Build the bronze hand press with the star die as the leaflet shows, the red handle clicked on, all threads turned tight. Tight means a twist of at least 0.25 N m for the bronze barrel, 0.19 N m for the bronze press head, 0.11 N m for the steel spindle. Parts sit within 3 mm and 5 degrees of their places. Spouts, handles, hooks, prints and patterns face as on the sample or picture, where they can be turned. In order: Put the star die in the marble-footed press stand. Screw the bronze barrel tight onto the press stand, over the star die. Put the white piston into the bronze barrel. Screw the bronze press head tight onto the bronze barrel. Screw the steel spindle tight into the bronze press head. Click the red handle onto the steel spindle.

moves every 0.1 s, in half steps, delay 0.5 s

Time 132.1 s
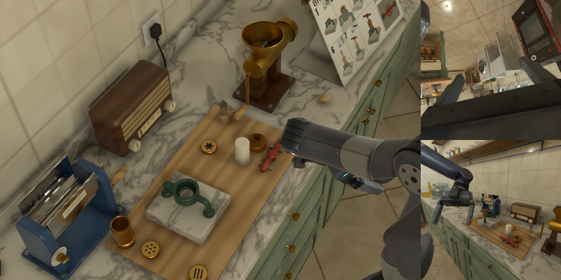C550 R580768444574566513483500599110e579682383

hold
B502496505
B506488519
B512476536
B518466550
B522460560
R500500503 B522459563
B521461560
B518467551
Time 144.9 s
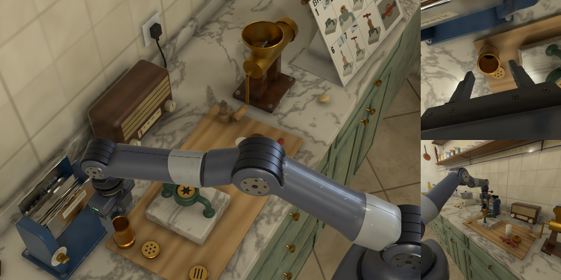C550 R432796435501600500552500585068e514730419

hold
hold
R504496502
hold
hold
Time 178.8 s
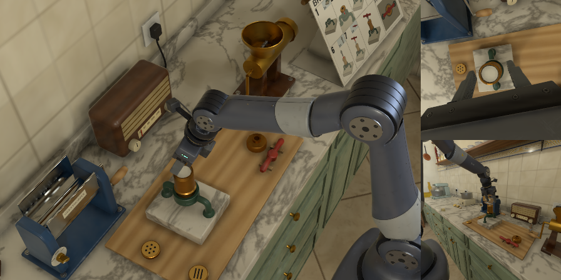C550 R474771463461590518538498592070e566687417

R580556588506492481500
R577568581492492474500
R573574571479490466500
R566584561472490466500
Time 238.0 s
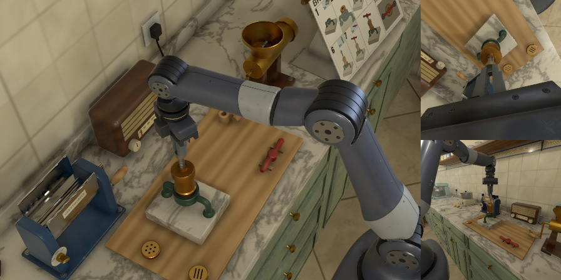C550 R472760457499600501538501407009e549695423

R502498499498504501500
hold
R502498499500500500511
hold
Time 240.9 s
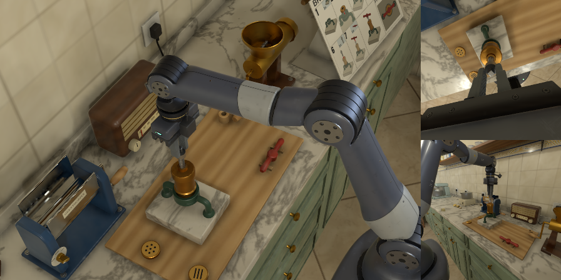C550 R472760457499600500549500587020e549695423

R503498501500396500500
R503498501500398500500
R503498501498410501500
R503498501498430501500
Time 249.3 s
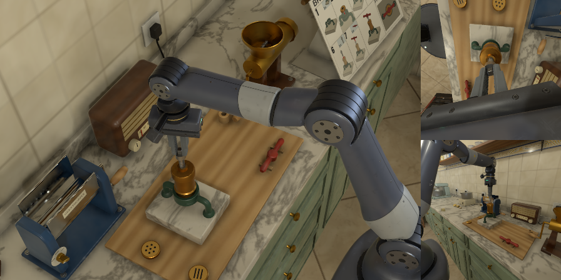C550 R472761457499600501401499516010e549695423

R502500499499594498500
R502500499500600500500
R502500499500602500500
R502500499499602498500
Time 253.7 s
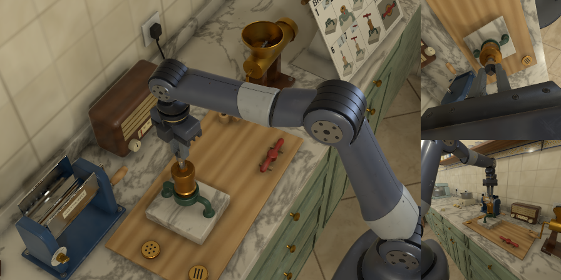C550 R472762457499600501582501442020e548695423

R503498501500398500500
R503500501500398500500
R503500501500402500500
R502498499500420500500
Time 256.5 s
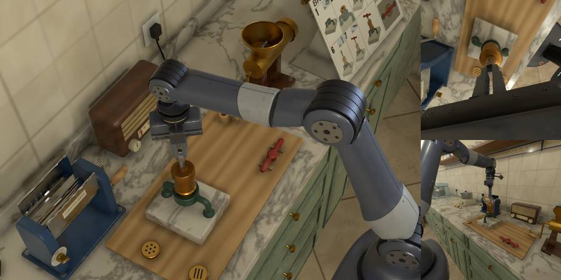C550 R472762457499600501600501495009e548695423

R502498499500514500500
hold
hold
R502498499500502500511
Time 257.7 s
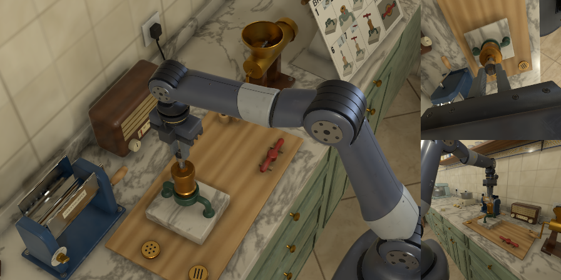C550 R472762457499600501585501447020e548695423

R533460523502500506500
R557482544505500511500
R575510560509500516500
R585534568514500520500
R589548570519500521500
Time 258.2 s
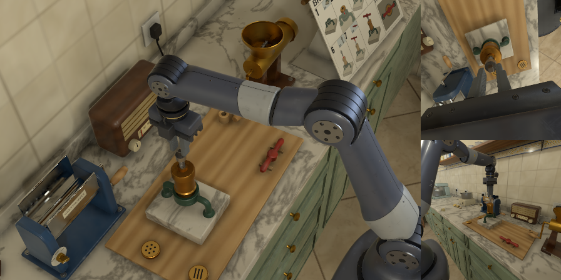C550 R473757458499600501585501447030e550695423

R588558568519498516500
R586566565514498510500
R583572562506500498500
R581578558500500490500
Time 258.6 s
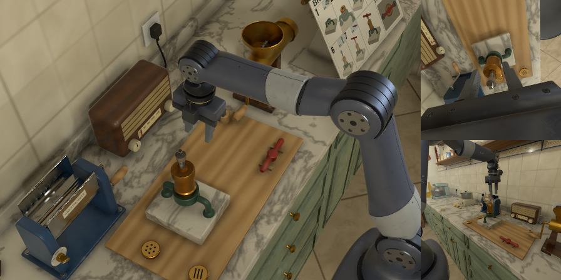C550 R485757467490599506584512447044e560690422

R579586552491500484500
R576592547484500480500
R569596540482500481500
R559598533483500482500
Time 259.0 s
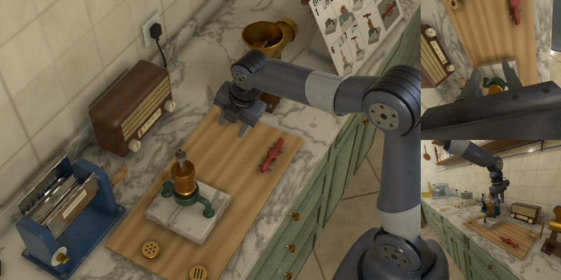C550 R506773484480597517583525451044e574685421

R542588522488500489500
R525574515494498495500
R513550505
R506532501
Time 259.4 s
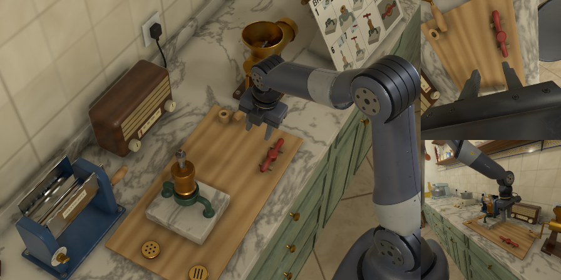C550 R521790493492599509585512449044e571688430

R503512501
hold
hold
hold
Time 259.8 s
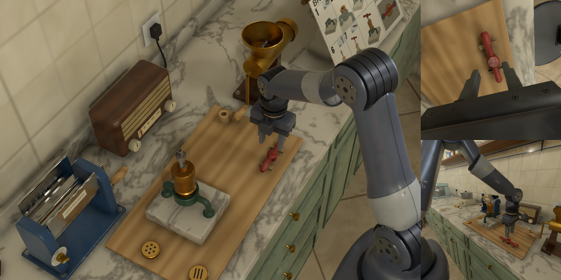C550 R529809498499600500586501450044e565696444

hold
hold
R499500498
hold
hold
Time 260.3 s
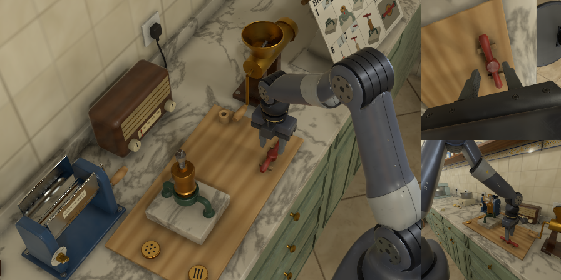C550 R529811498499600501586501450044e564697446

hold
R501512497499498498500
R502528496
R502538496500498500500
R502540496
R502530499
R502518499
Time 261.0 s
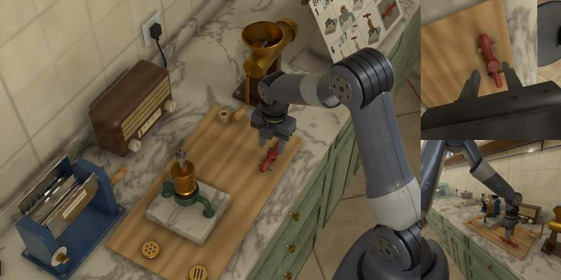C550 R529812498499600501586501450044e564697446

R502508499
hold
hold
R500498500500500500460
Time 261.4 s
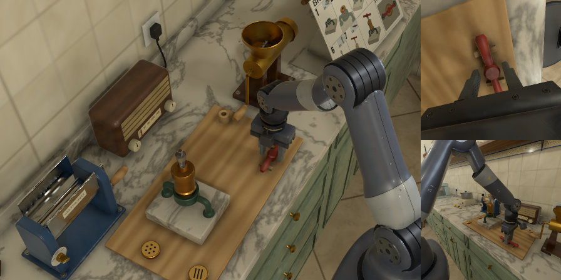C550 R529820498499600500587501451044e561700449

R500498500500500500460
R502498499500500500461
hold
hold
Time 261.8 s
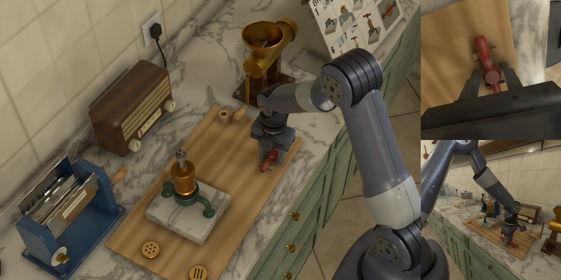C550 R529822498499600500587501451044e561702451

hold
R500484500
R500464500500498500500
R497434495500488500500
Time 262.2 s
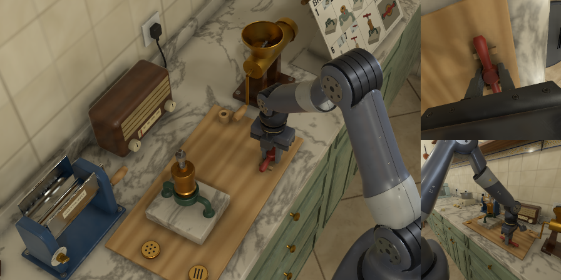C550 R529822498500600500587501451029e561702451

R488410489500476500500
R473396478500462500500
R456394467500452500500
R445396458498444501500
R437400454498440501500
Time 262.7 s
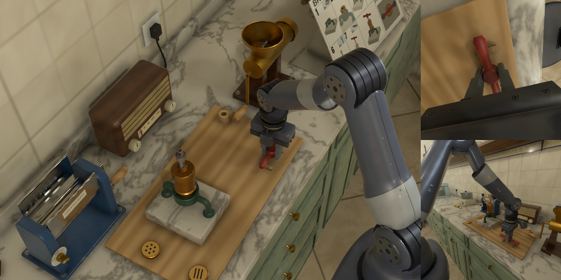C550 R529816498500600500588501452029e562700449

R432408450500440500500
R427412446500438500500
R424416443498436501500
R422422442498438501500
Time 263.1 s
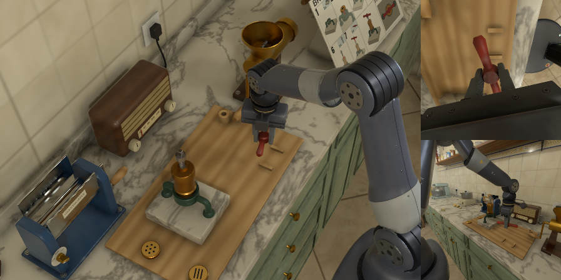C550 R521794492500600501598501482029e566693438

R418428440500440500500
R417434438500442500500
R415444437498446501500
R419458439498452501500
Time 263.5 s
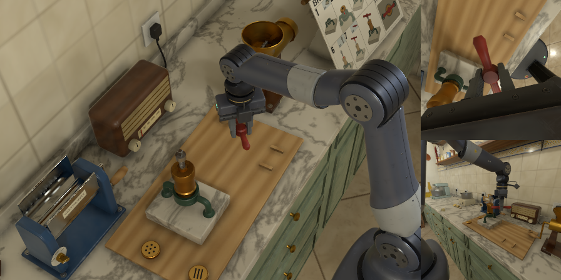C550 R506774480500600501596500529029e565689428

R431480448498462501500
R446502460501472502500
R470516477501482502500
R490520490498490501500
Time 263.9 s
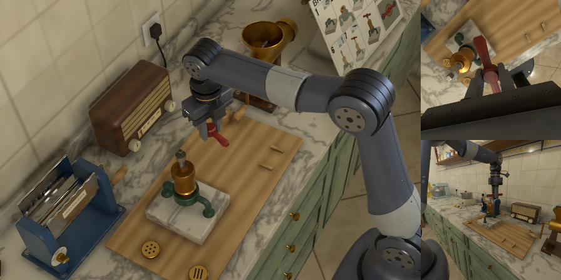C550 R487758467500600501573500568029e559690424

R502512499498496501500
R503504501
hold
R503498501
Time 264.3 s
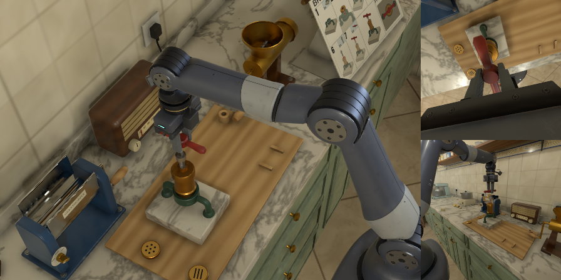C550 R473755457500600501553499585029e550694423

hold
R501504502
R502510503
R502512503
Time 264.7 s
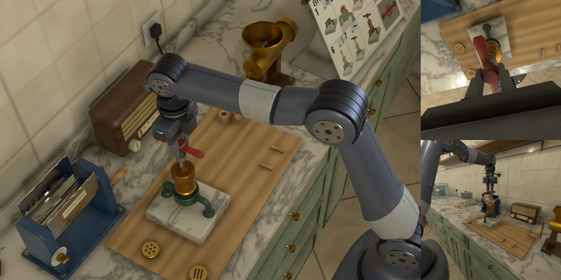C550 R472758456499600500550500586029e549695422

R501508502
R503504501
R503502501
R503500501
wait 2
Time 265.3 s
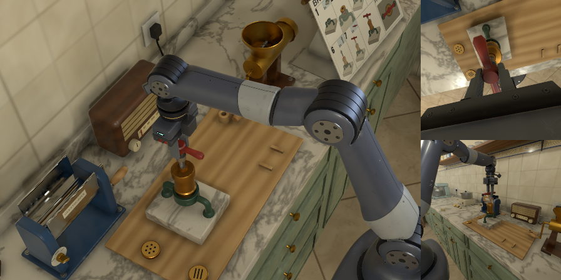C550 R472760457499600500550500586029e549695423

R503506501
R503512501
R502512499
R502510499
R503510501
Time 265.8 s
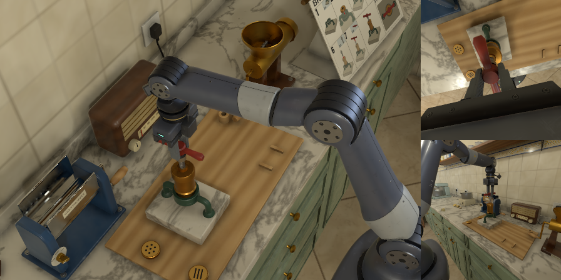C550 R472761457499600500550500586029e548695423

R503508501
R503510501
R503514501
hold
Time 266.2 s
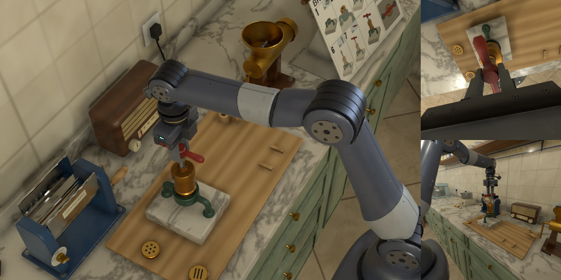C550 R472763457499600500550500586029e548695423

hold
R501502502
R501494502
R503492501
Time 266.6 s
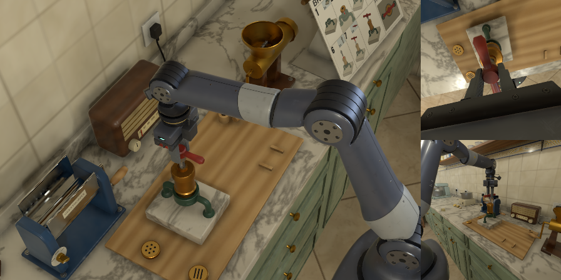C550 R472764457499600500550500586029e548695423

hold
hold
R503498501
hold
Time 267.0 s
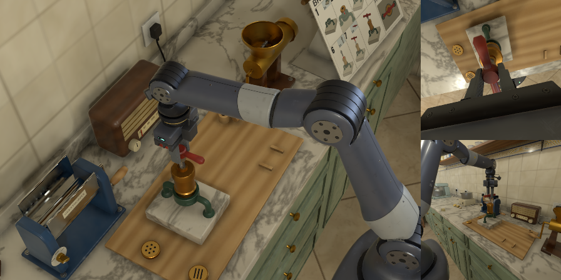C550 R472764457499600500550500586029e548696423

hold
hold
R503498501500500500513
hold
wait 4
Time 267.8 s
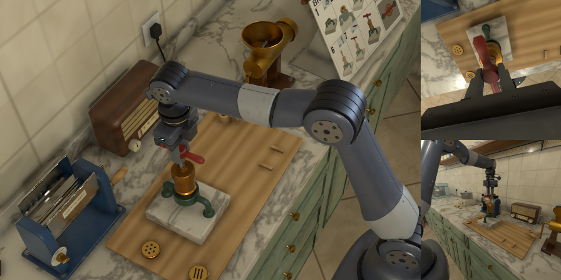C550 R472764457499600500550500586029e548695423

hold
hold
R504500499
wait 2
R503484501
R503466501
R503446501
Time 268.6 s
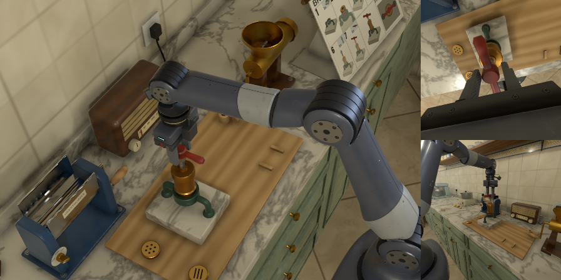C550 R472764457499600500550500586042e548695423

R506438498502500503500
R522440493506500513500
R540450485511500524500
R555462477515500536500
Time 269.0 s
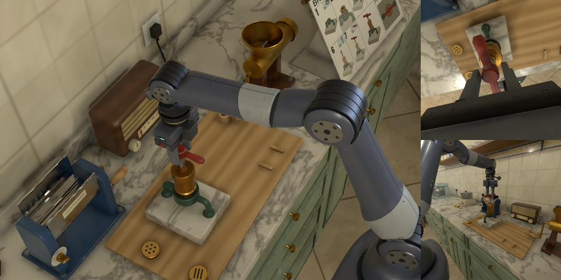C550 R472763457499600500550500586042e549695423

R561474473517500539500
R559482477515500533500
R550488481510500525500
R536492485503500512500
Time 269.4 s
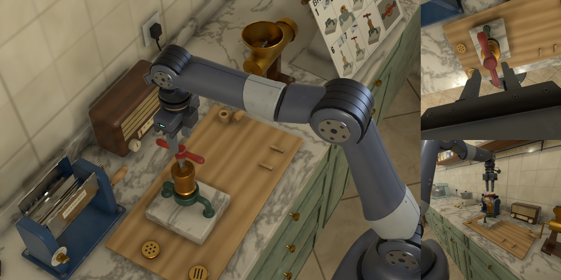C550 R474751456495600502550500586042e553692421

R523494491502500503500
R509496496
hold
hold
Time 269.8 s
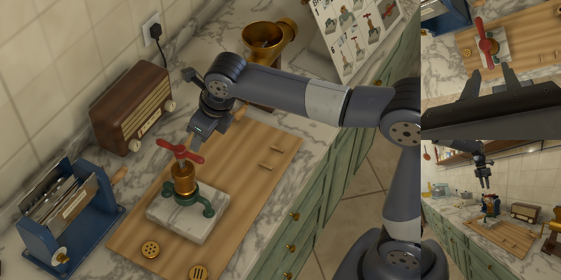C550 R488745450467593515550504587042e585682407

R501500502
hold
hold
hold
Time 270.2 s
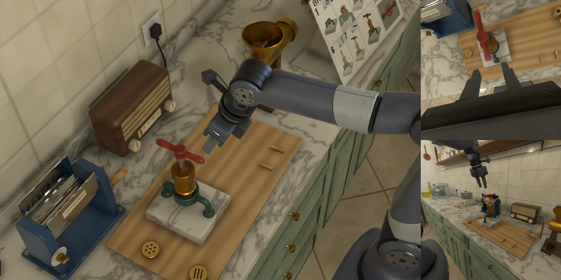C550 R492744448464592517549504587042e589682405

R501500502
hold
hold
hold
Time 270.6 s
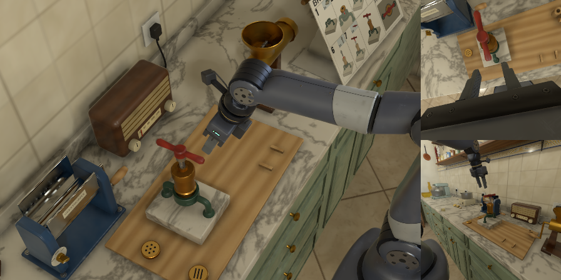C550 R492744448464592516549504587042e588682405

hold
hold
hold
hold
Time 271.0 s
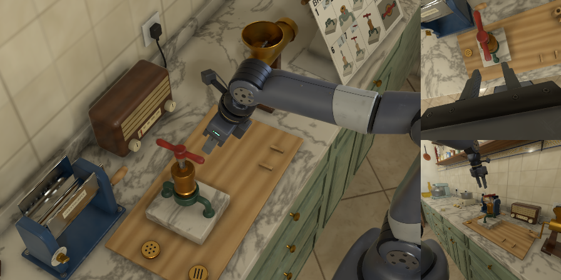C550 R492744448464592516549504587042e588682405

done
